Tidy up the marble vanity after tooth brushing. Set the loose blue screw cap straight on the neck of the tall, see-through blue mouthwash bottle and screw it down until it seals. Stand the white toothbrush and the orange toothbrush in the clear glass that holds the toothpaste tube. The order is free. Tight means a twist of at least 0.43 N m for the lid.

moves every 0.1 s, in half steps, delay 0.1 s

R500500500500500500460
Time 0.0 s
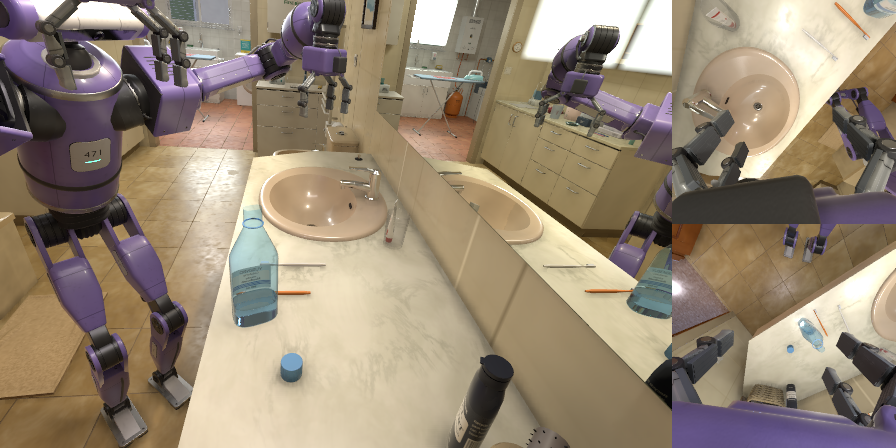C530 R425527384500600500562500578128e351490352 L493555497500600500438500421128e450531558

R510510496500498500460 L498506486493500497500
R523526490500496500460 L496514464485502493500
R541548479500496500500 L491524439475504486500
R560566469500494500460 L489536413464504478500
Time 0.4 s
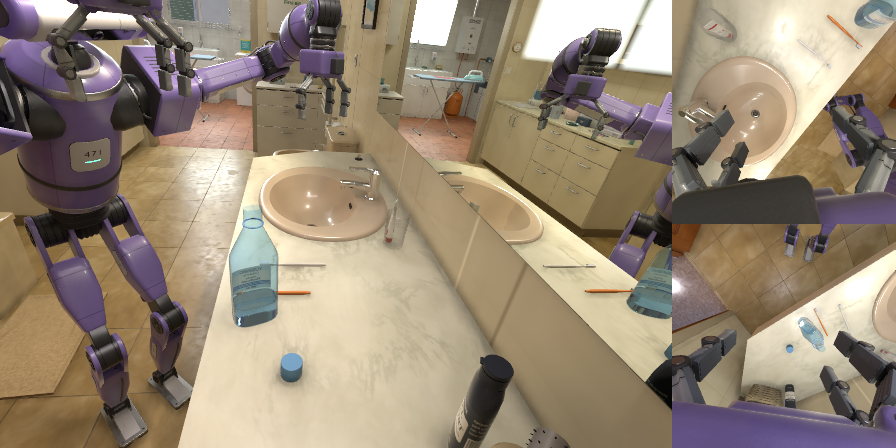C530 R428531383500600500560500580116e353491351 L493557491504600492437497422128e450532559

R570578468500490500460e548532496 L486544397455506475500
R573580467500490500468e551532499 L482548394451508474500
R573580467500490498500e553538499 L478550396451508472500
R573582465500490498500e553542499 L475554399451510472500
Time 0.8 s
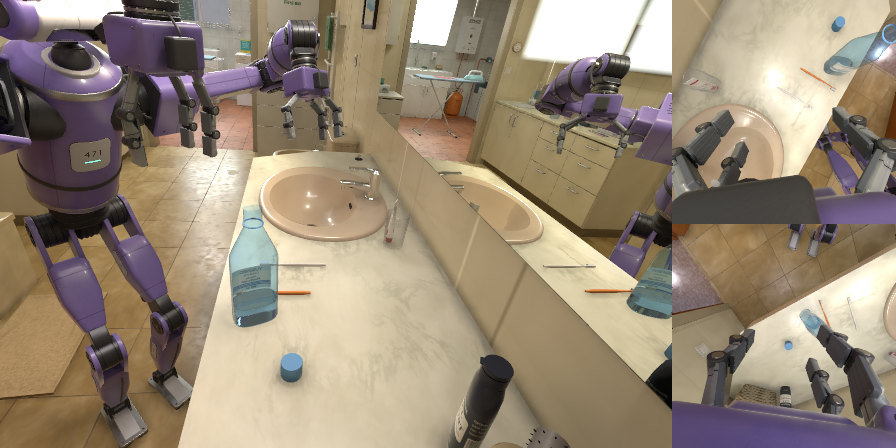C530 R444548375499600500555500583077e363498350 L489567469521590461432485428128e447542565

R573586465500490498500e555544503 L471560402452512470500
R573586467500490498500 L467562404454514469500
R570590472498490498500 L460568411454514469500
R569590474498490498500 L458570420456516467500
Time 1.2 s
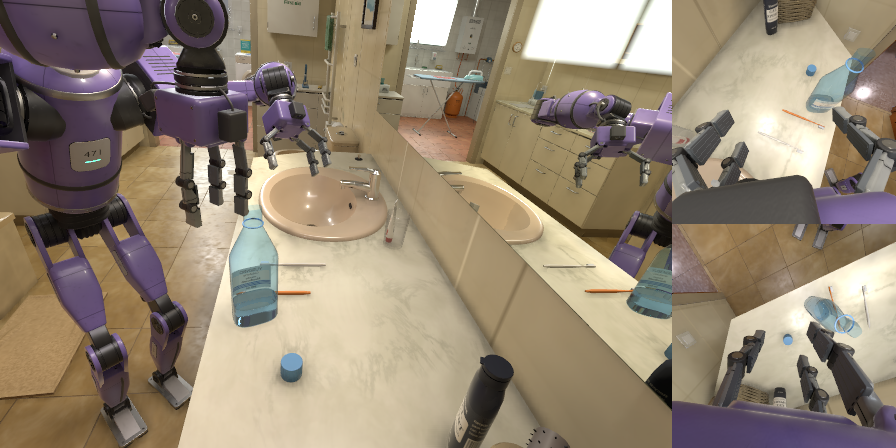C530 R460567368499600501549500587056e376508351 L483580448534565432422479441128e443555570

R567592478500490498500 L451574427458518467500
R566594481499490496500 L446580432460520466500e453672486
R560598486499490496500e551558524 L442582435462520466500e429690474
R555602491500490498500 L442582437464518466500
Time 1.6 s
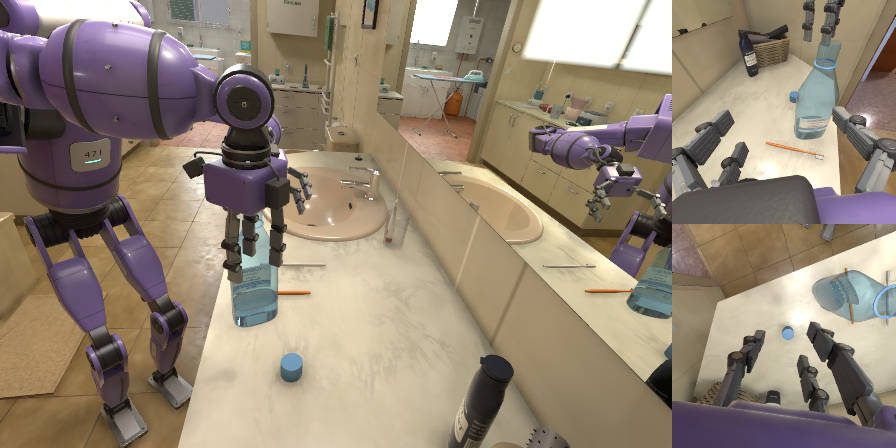C530 R475591363499600501541500591056e392525356 L471599430535528411409487460128e432592568

R552602495498490498500 L446582436468516469500
R550606497498490498500 L454580435473516472500
R544604498500490498500 L471564440481512481500
R535602500500490498500 L490546453490506491500
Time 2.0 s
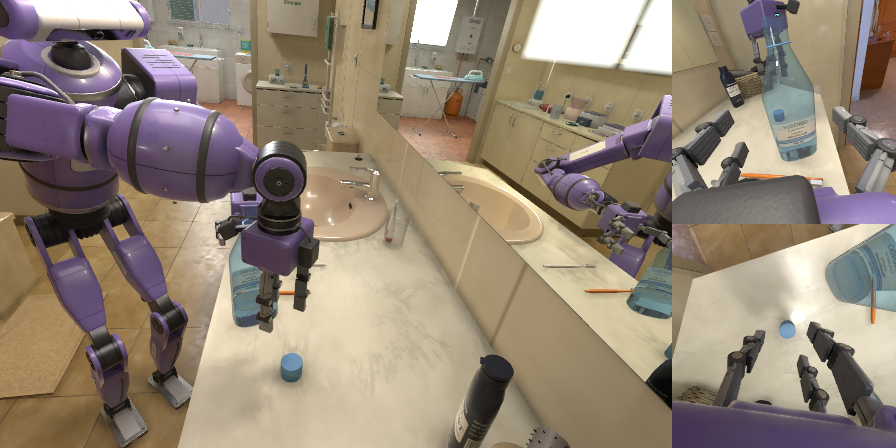C530 R485611362499600501535500594056e401536362 L462614418529503404404499471128e421613559

R524584500497492496500 L499524472
R512560500498494498500 L502510489
R504532501
R500512502500500498500
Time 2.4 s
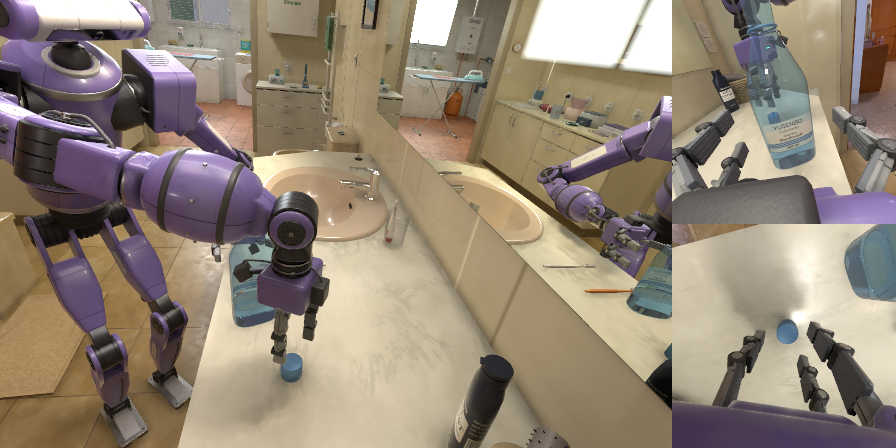C530 R489628362499600500529500596056e407551369 L462618413527500404404500473128e420619553

R500502498
hold
hold
R502514502 L506500487
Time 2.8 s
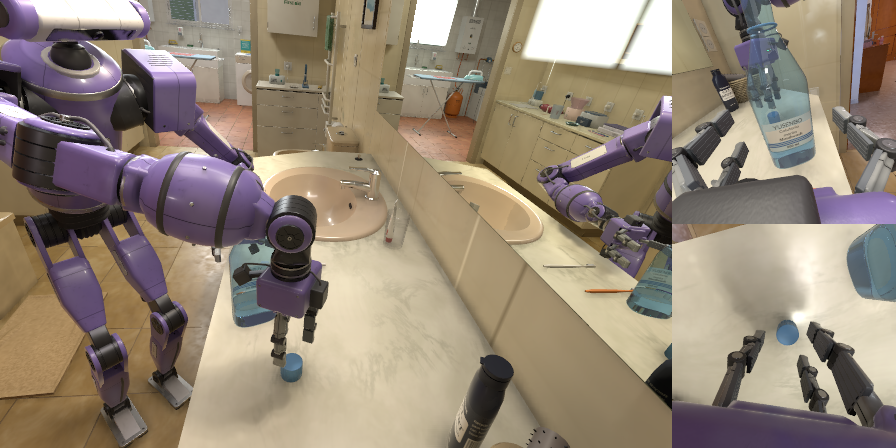C530 R489628362500600500530500595056e406550369 L462618413527500404404500473128e420619553

R506534501 L513500467
R508552501500498500500 L518502452
R508558499 L519500446
R504552499 L516500449
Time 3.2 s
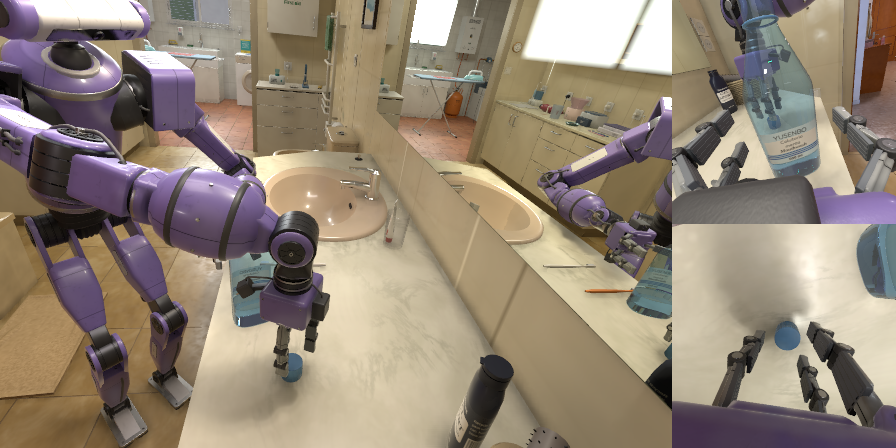C530 R490638362500600500529500596056e409558373 L465618403527500404404500473128e425623544

R502538500 L513500455500500500500
R500522500 L507500470
R500510500 L504500489
hold
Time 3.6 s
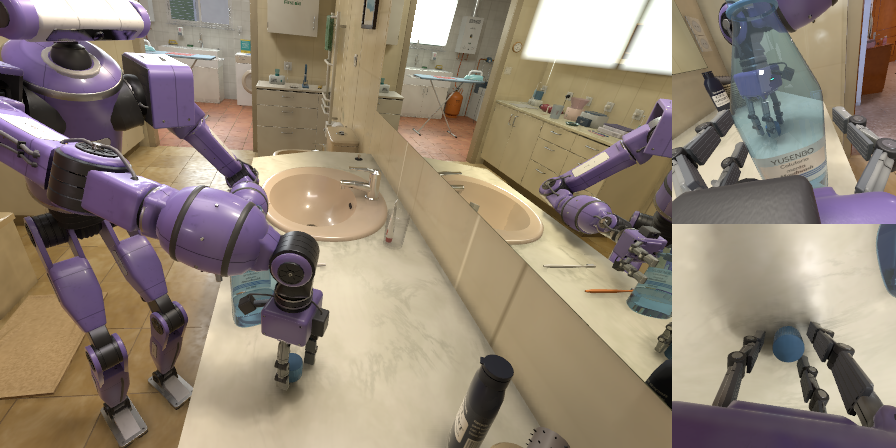C530 R491644362500600500529500596056e410562376 L467618397527500404404500473128e428626537

hold
R500500500500500500460 L500500500500500500460
R500500500500500500460 L500500500500500500460
R500500500500500500460 L500500500500500500460
hold
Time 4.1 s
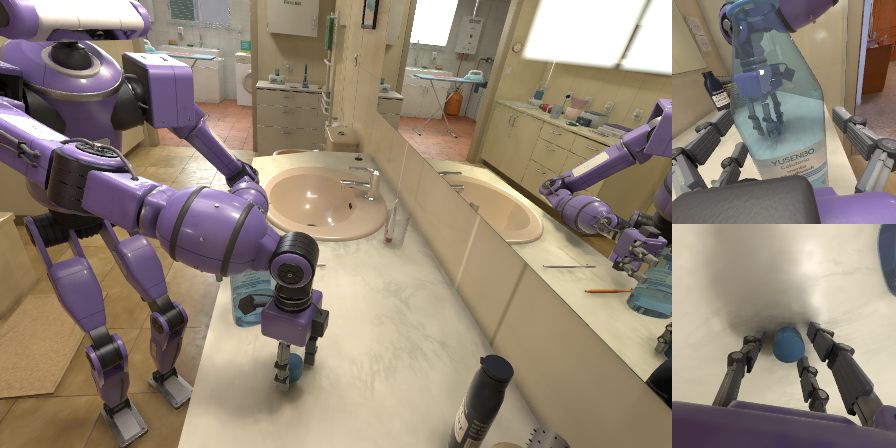C530 R490644362500600500529500596055e410562376 L467618397527500404404500473128e428626537

R500498500500500500460
R500500500500500500466 L500500500500500500460
R500500500 L500500500500500500460
L500500500500502500490
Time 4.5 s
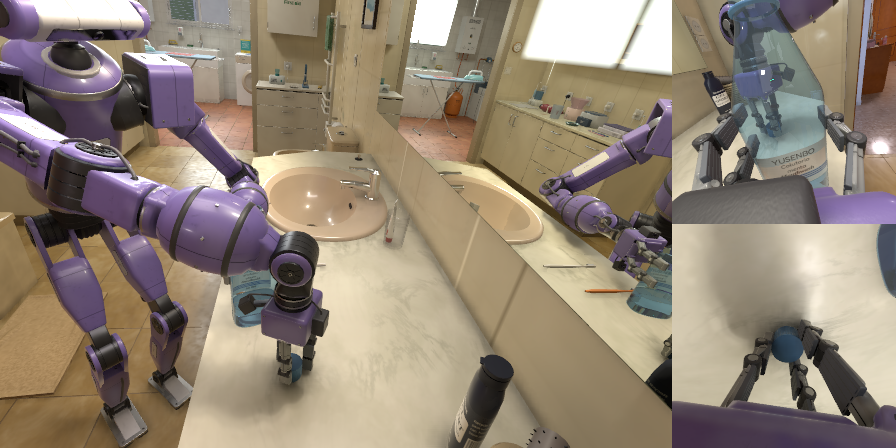C530 R490644362500600500529500596030e410562376 L467618397527500404404500473097e428626537

L500500500500502500490
L498500500500500500490
hold
hold
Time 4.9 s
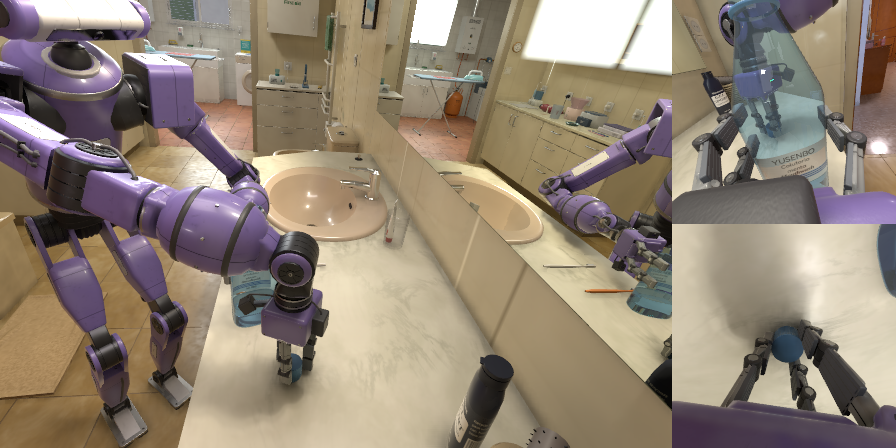C530 R490644362500600500529500596030e410562376 L467618397527500404404500473097e428625538

hold
R500484500500498500500
R500462500500496500500
R497430505500492500500
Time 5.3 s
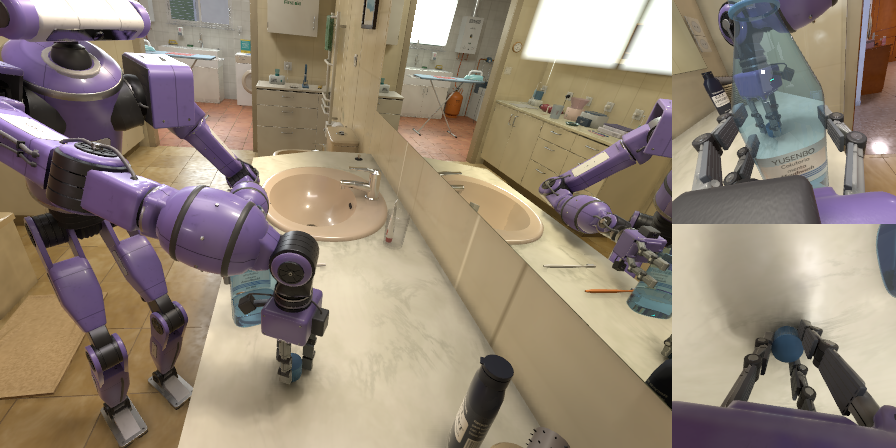C530 R491642362500600500528500596030e409561375 L467618397527500404404500473097e428625537

R492406512500490500500 L500500500
R487390518500488500500e480416465
R482384525502486502500
R479382530502486502500
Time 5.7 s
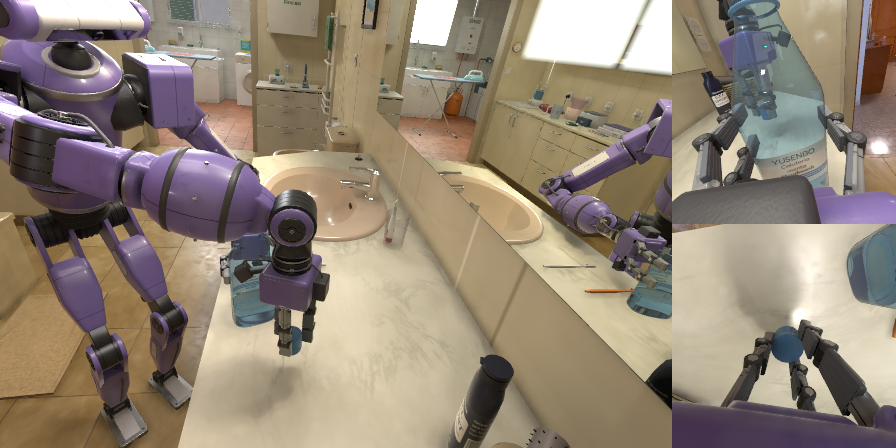C530 R489623364501600499521501598030e406547367 L467618397527500404404500473097e429625538

R479382530502484502500
R481384530500484502500
R481384530500486502500
R479386532500486502500
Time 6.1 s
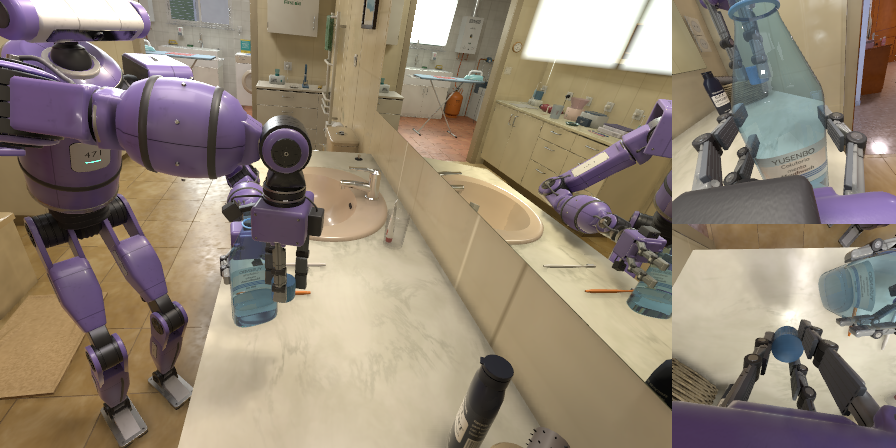C530 R485598371501600500510500600030e400530364 L467618397527500404404500473097e429625538

R476386537502484502500e481436507
R468398550502484502500e479436508
R457416566500484502500
R447446580500484502500
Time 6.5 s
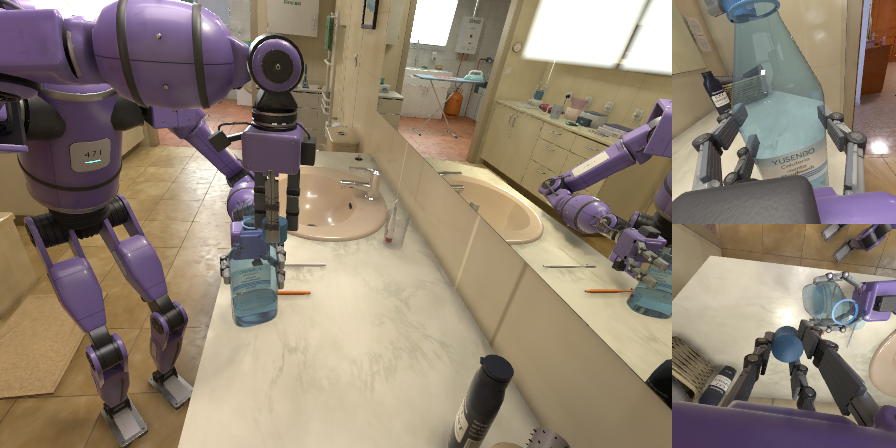C530 R479573379501600500498500600030e396516364 L467618397527500404404500473097e428625538

R442474587500484500500
R451504571502488502500
R472526539
R491530516502498502500
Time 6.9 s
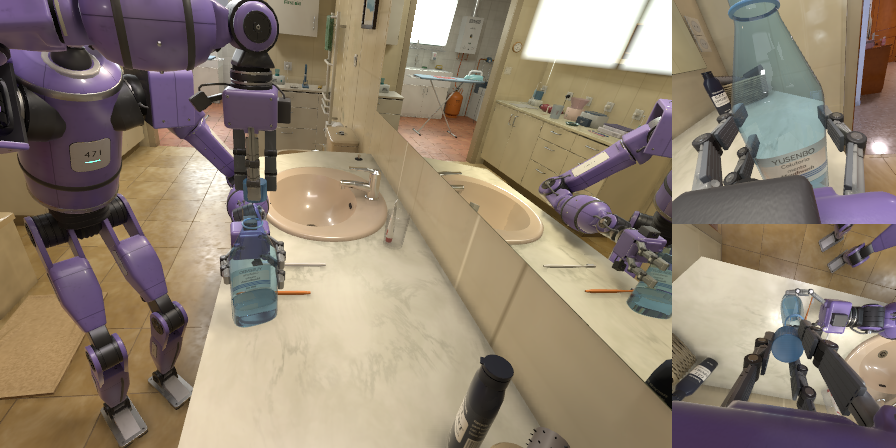C530 R467567397501600499487501599030e390510362 L467618397527500404404500473097e428625537

hold
hold
hold
hold
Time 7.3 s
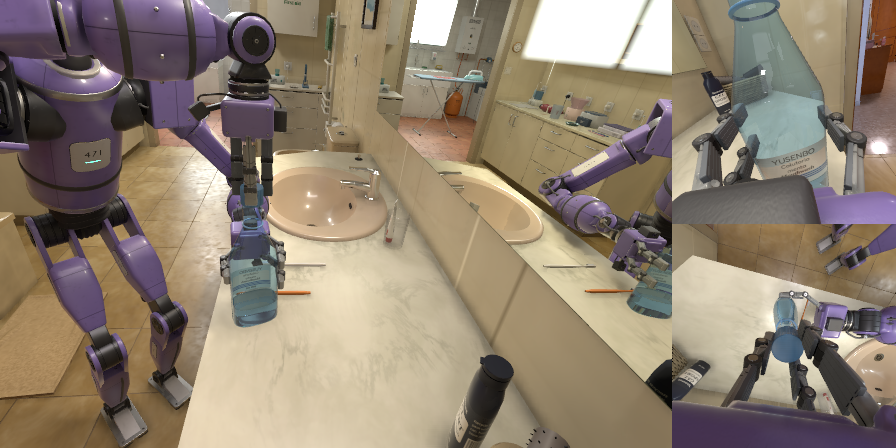C530 R466570398500600500486500599030e390511361 L467618397527500404404500473097e428625538

R500504500
R498508502
R498510502
R500510500
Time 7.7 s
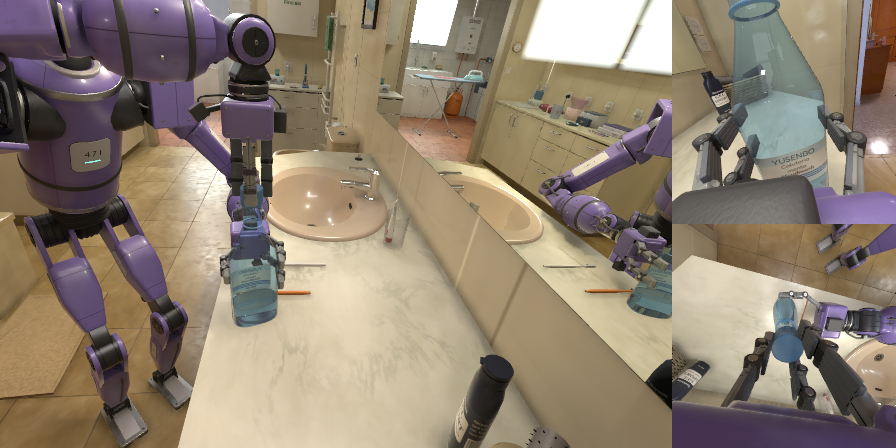C530 R466571399500600500486500599030e390512361 L467618397527500404404500473097e428625538

R500512498
R500512500e500496502
R500510500e500496502
R500508500
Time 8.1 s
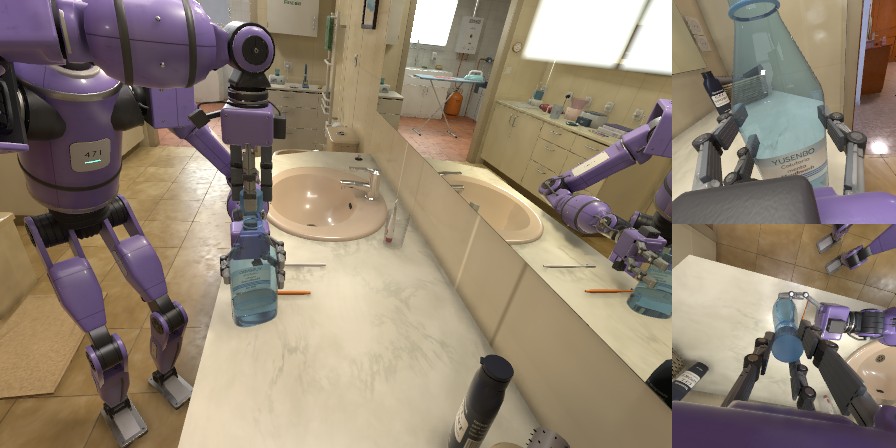C530 R466574398500600500486500599030e390512361 L467618397527500404404500473097e428625538

R500510500
R500510500
R500510500
R500510500
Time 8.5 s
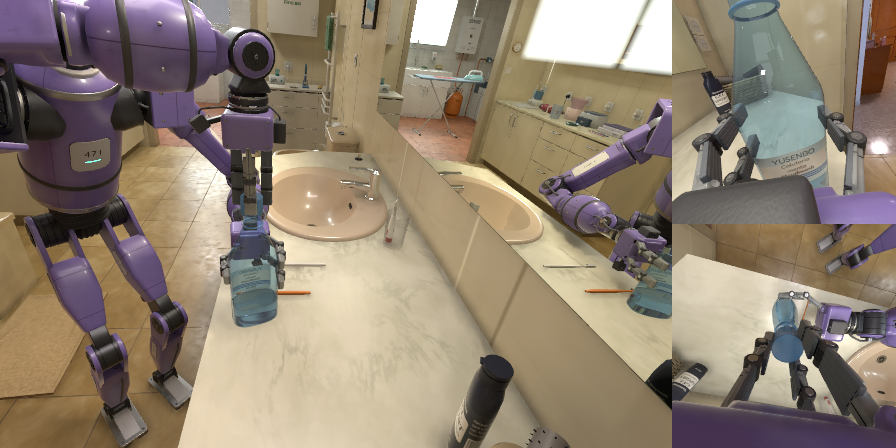C530 R466576398500600500486500599030e391512361 L467618397527500404404500473097e428625538

R500512500
R500512500
R500510500
R500510500
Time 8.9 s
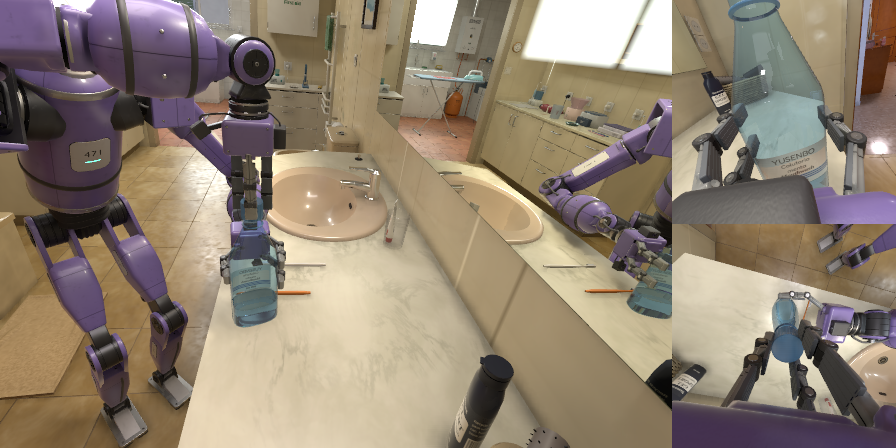C530 R466579398500600500486500599030e391514360 L467618397527500404404500473097e428625538

R500510500
R500510500
R500510500
R500500500 L500500500
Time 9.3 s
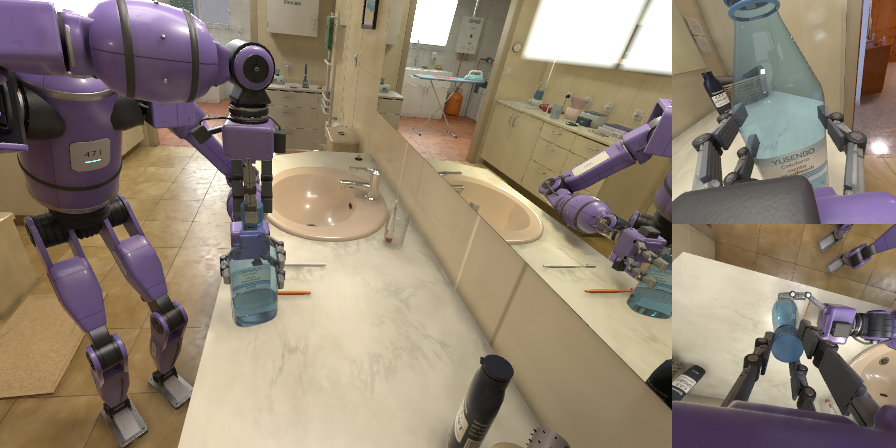C530 R466580398500600500486500599030e391514360 L467618397527500404404500473097e428625538

hold
R500500500
hold
hold
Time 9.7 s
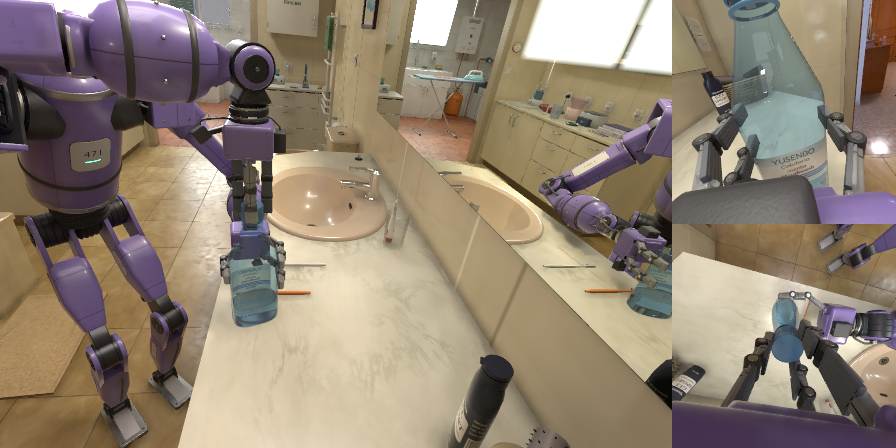C530 R466580398500600500486500599030e391514360 L467618397527500404404500473097e428625538

hold
R500502500502518502500
R498502500500538502500
R496502501500554500500
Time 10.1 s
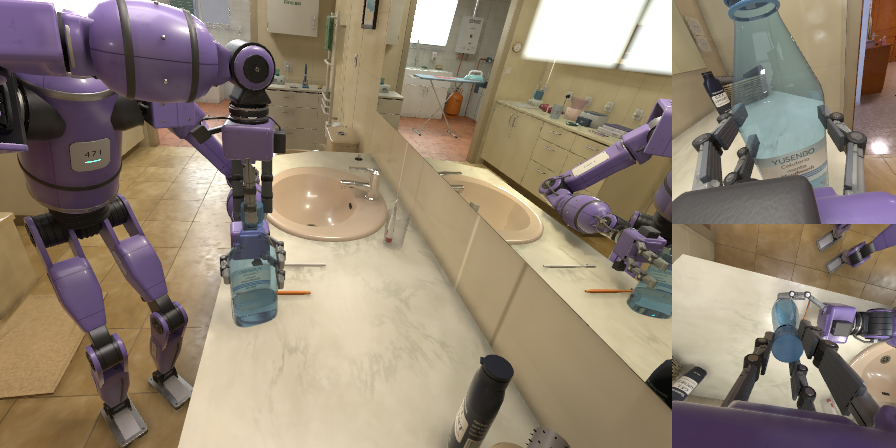C530 R466580398500600500492500600030e391514360 L467618397527500404404500473097e428625538

R496502501500568500500
R496502501502578500500e497482507
R496502503502582500500
R497502505500586500500
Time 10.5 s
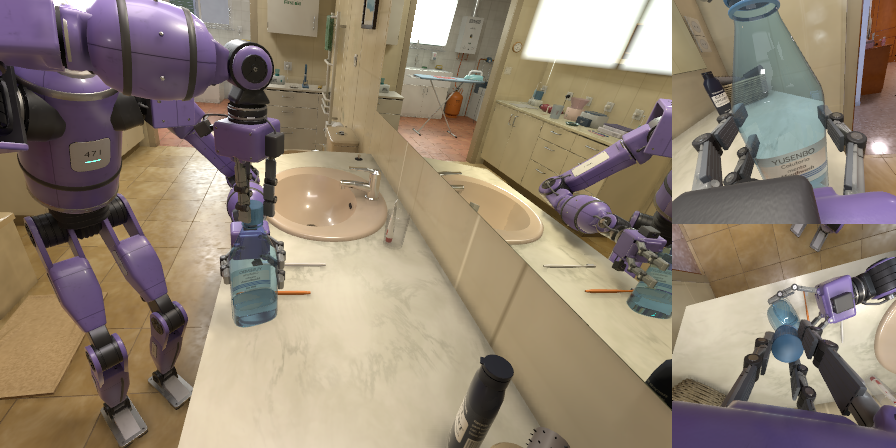C530 R466580398500600500540500592030e390511361 L467618397527500404404500473097e428625538

R497502505500586500500e498480511
R498502502502586500500
R498502502502586500500
R499502504500586500500e498478514
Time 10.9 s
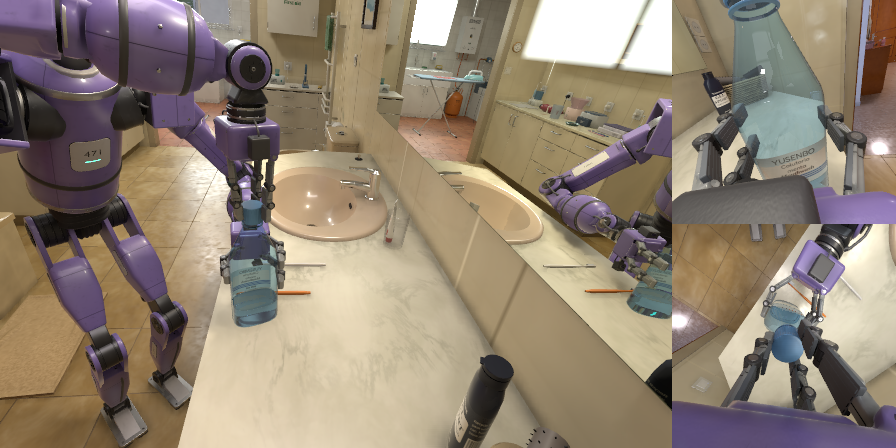C530 R465580399500600500592500540030e389506363 L467618397527500404404500473097e428625538

R499502506500586502500
R499502506500586500500
R501502504500586500500
R501502504502586500500e499478518
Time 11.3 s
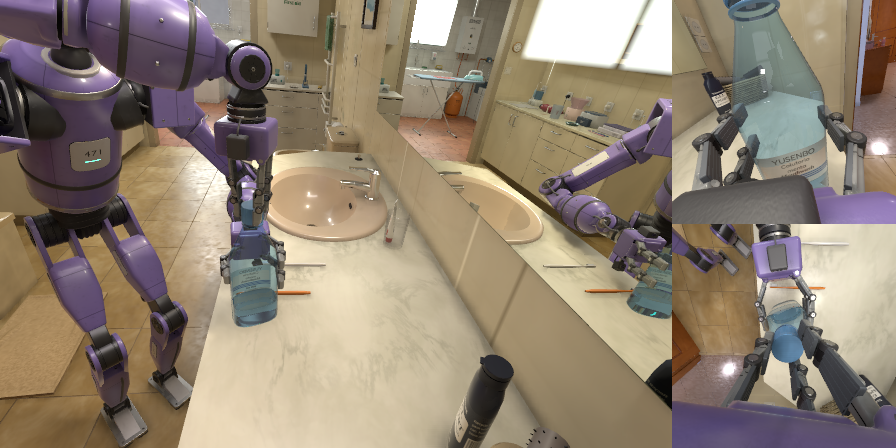C530 R465580400500600499599500484030e389503366 L467618397527499404404500473097e428625538

R503502504500586500500
R503502504500586502500
R503502504500586500500
R502502502500586500500e500478522
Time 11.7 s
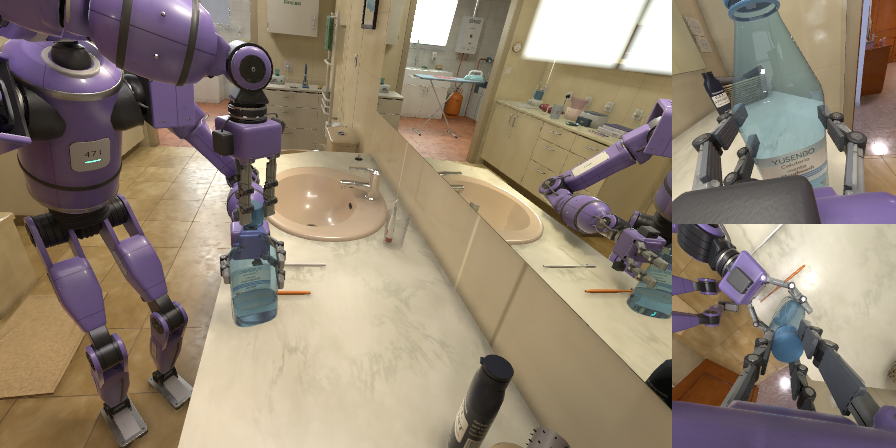C530 R465580401500600500561500421030e389498371 L467618397527500404404499473097e428625538

R503502504500586500500
R504502501500588500500
R504502501500586502500e502494512
R504502499500586502500
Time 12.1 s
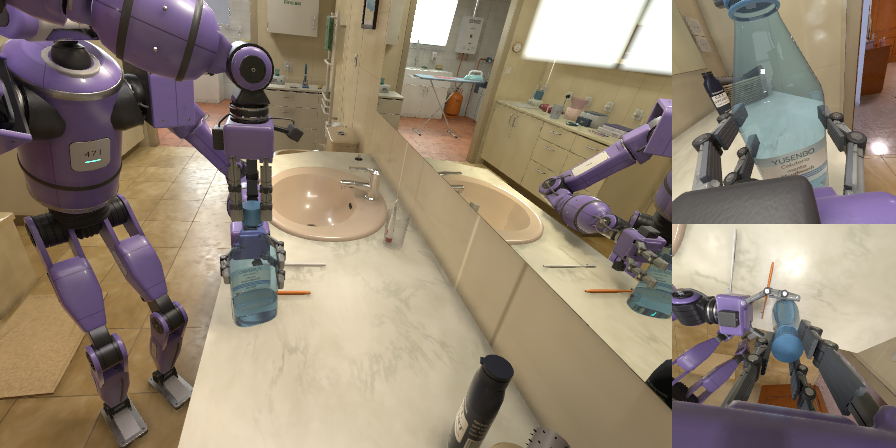C530 R466580401500600500508500400030e389494375 L467618397527499404404500473097e428625538

R504502499500586500500e502502502
R502502500500582500500
R504502497500578500500e502502500
R504502499500570502500e504506497
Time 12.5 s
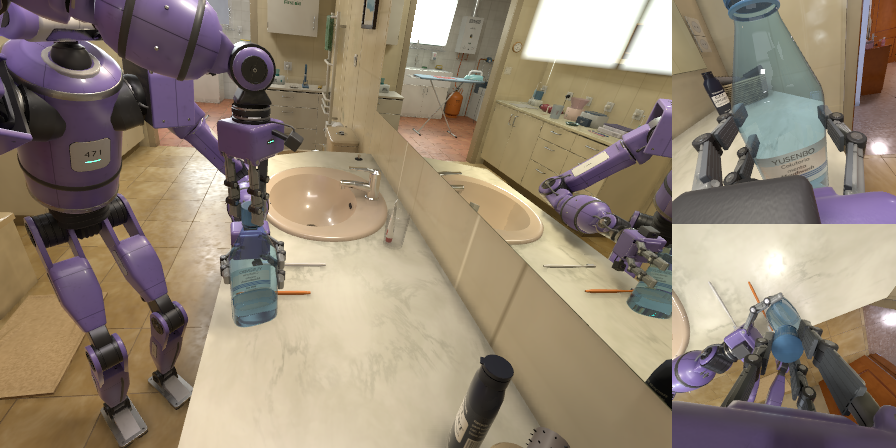C530 R467580401500600500440500420030e390494376 L467618397527500404404500473097e428625538

R502502498500562502500
R500502498500552500500e501498504
R500502500500542500500e501506496
R502502500500538502500
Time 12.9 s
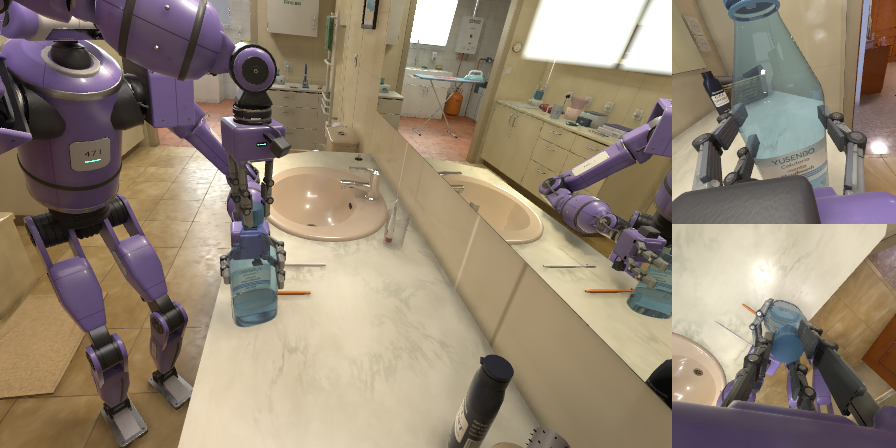C530 R467580400500600500413500450030e390493376 L467618397526500404404500474097e429625538

R502502498502534502500
R500502498502528500500
R500502500500524500500
R500502500500520502500e502504498
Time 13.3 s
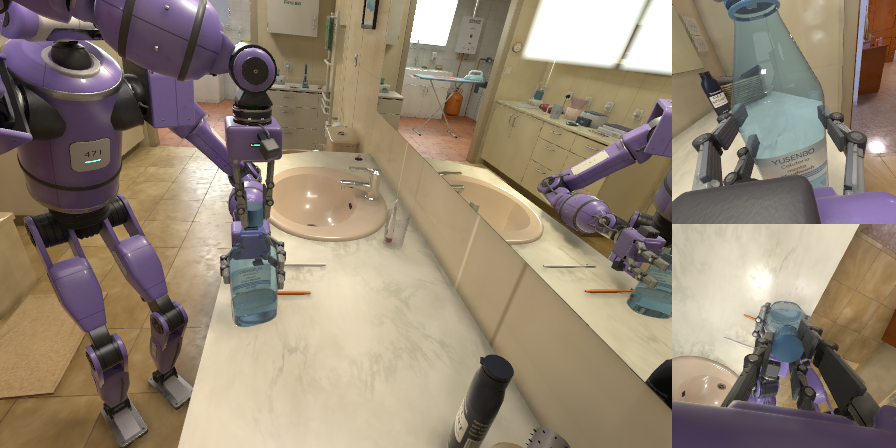C530 R467580400500600500404500473030e390493377 L467618397525500403403500475097e430624538

R502502500500518502500
hold
R500502500
hold
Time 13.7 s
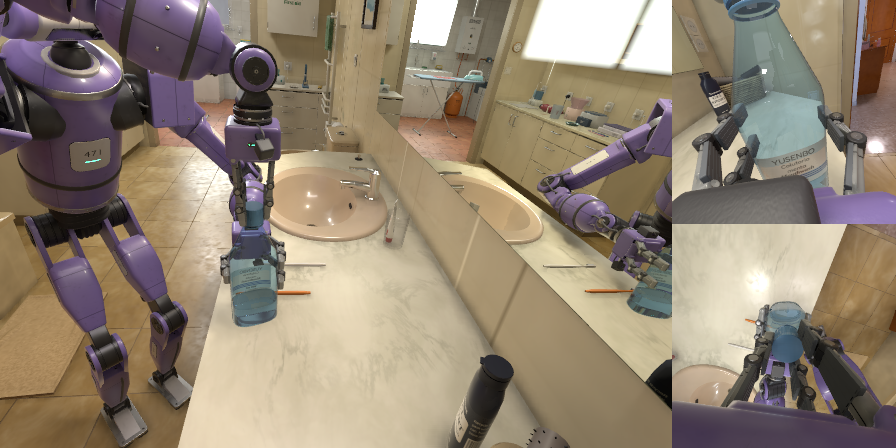C530 R467580400500600500402500481030e390494376 L467618397524500403403499476097e431623538

hold
R500502500500504500530
hold
hold
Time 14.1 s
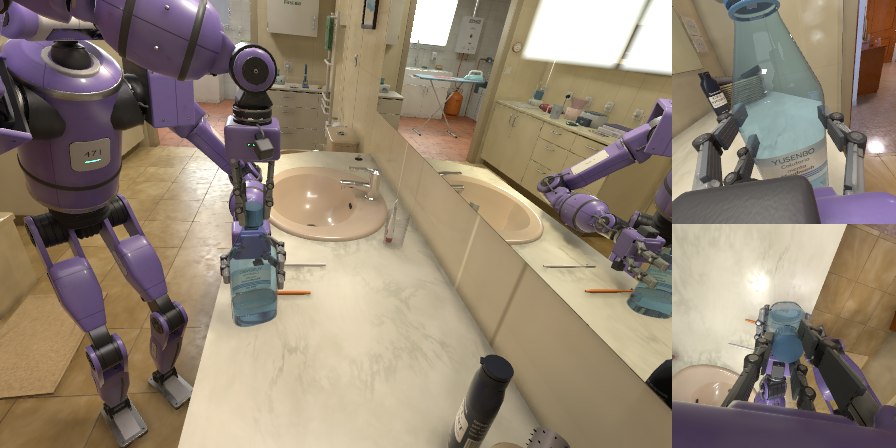C530 R467580400500600500402500481030e390493376 L467618397525500403403500475097e430624538

hold
R500500500500502500500
hold
hold
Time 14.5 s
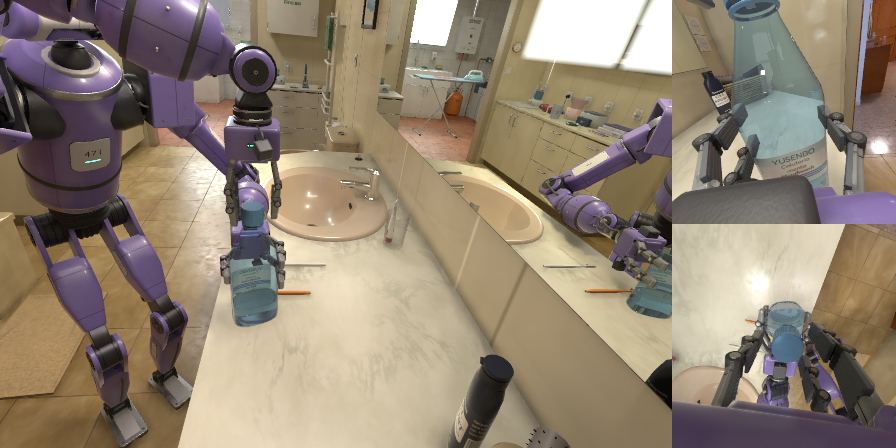C530 R467581400500600500402500483060e390494377 L467618397527500404404500473097e428625538

hold
hold
hold
R502496498
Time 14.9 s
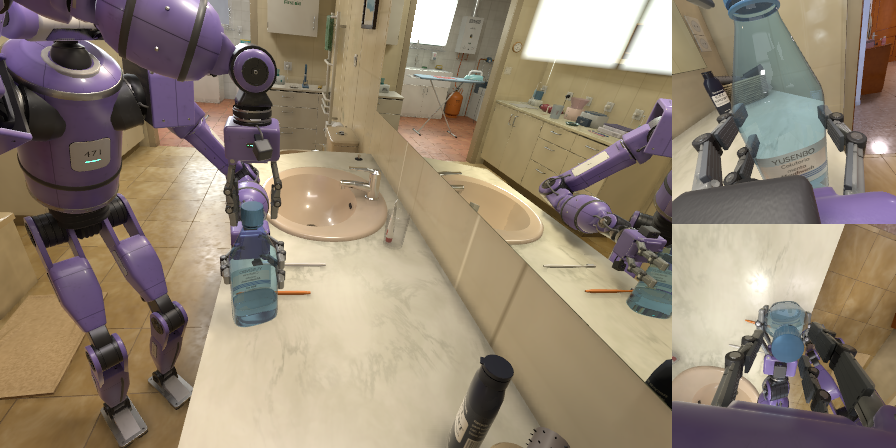C530 R467581400500600500401500483060e390494377 L467618397527500404404500473097e428625538

R500476498
R498454500
R492432499500502500500e480488489
R477426494500504500500e469488475
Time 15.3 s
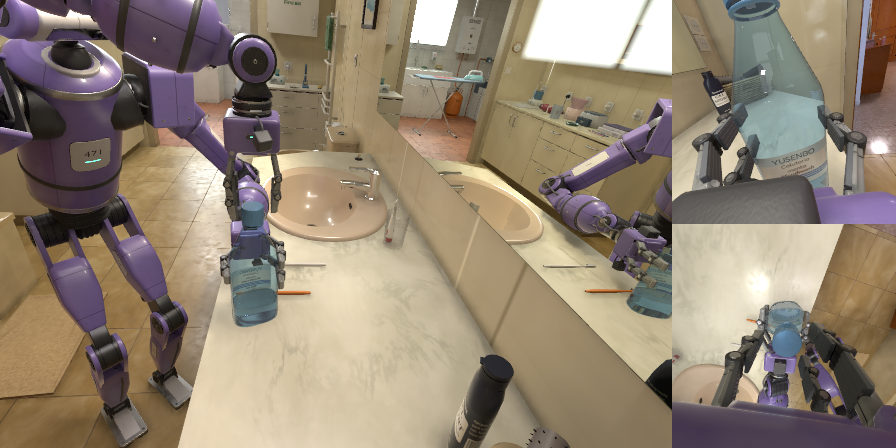C530 R467574400500600500401500483060e388491376 L467618397527500404404500473097e428625538

R441446478500510500500e445488449
R407470467500518502500e422498422
R390482464500520502500e410512412
R388484464500520502500e407520417
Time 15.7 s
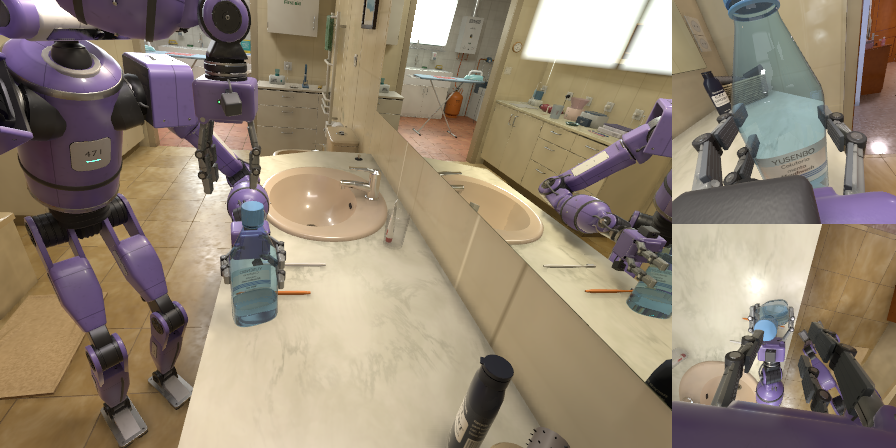C530 R452563395500600500400500493060e372490361 L467618397527500404404500473097e429625538

R388486464500520502500e404520427
R390486464500520502500e404526435
R392488464500520502500e404524448
R401490466501518504500e412524458
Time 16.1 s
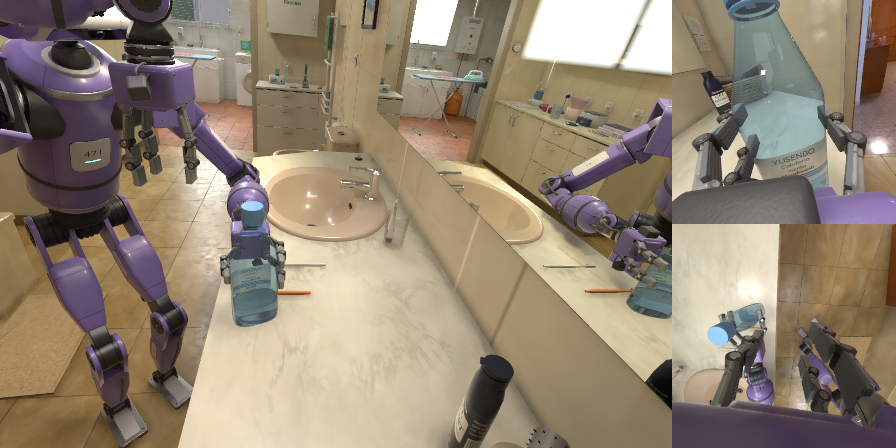C530 R431560388501600500400501506060e355494350 L467618397526500404404500474097e429625538

R425490476501514504500e434524469
R449496484501510504500
R474498492
R493500497500502502500
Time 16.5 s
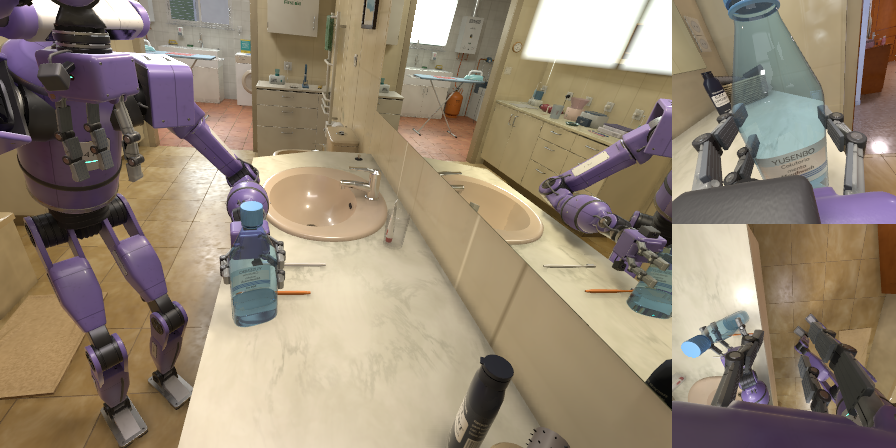C530 R413558382501600500402501517060e338499342 L467618397527500404404500473097e429625538

hold
hold
L500500500500500500530
hold
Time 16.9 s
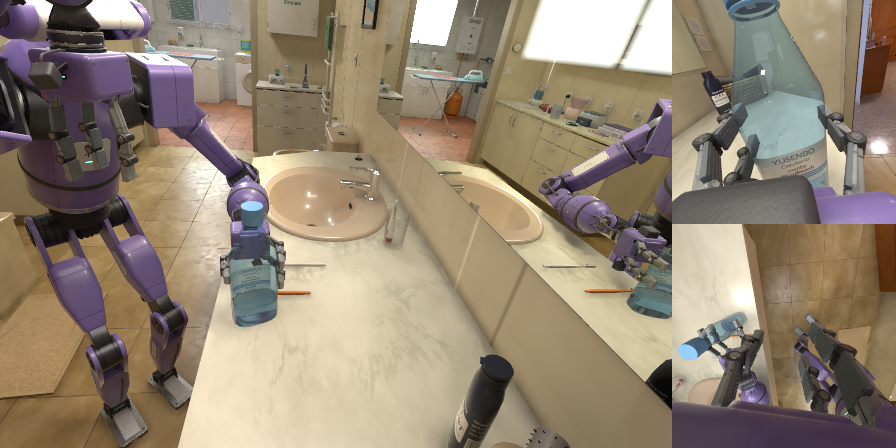C530 R413558382500600500402500518060e339499342 L467618397527500404404500473097e429625538

hold
hold
hold
hold
